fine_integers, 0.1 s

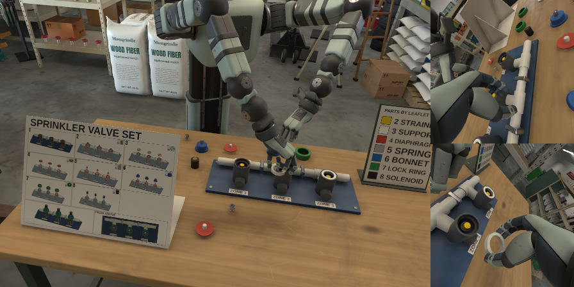R 588 -15 129, 0 -1 -100, 69 73 -1, 40, tips 12 11 105, 20 64 105, 5 64 106, -8 34 55. L 467 86 123, 1 -1 -100, -35 94 -1, 26, tips 13 -20 105, 20 -59 105, 5 -59 105, -9 -34 56. Base. Camera 1171 -449 707, -76 30 -58, 33 94 4
58816,-1508,12903,-11576,-29202,162,4020,1248,1114,10491,2030,6370,10536,510,6418,10583,-816,3407,5457,46700,8589,12274,-5644,30833,-210,2615,1260,-1991,10451,1968,-5858,10536,506,-5875,10514,-868,-3368,5556,0,0,0

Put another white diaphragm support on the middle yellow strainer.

56178,1630,14534,-10807,-29494,185,3681,1252,1327,10489,2016,6268,10526,511,6213,10536,-816,3411,5490,42171,6244,11212,-5797,30903,-228,2607,1263,-2028,10490,1968,-5816,10584,505,-5812,10560,-867,-3368,5567,1,-6,1
